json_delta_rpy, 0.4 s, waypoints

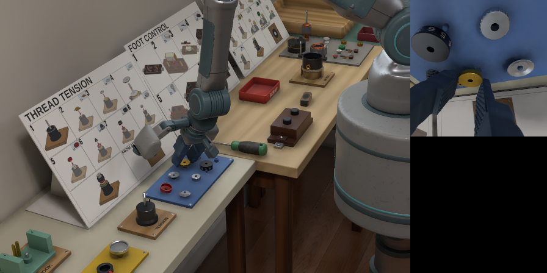R 538 190 32, 52 -16 -84, 48 87 13, 28. Camera -345 1442 915, 47 -74 -47, -86 -51 -5

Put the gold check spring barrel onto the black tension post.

{"arm": {"position": {"x": -5.6, "y": 27.8, "z": 31.9}, "rotation": {"roll": 0.0, "pitch": 0.0, "yaw": -2.8}, "grip": 0.24}}
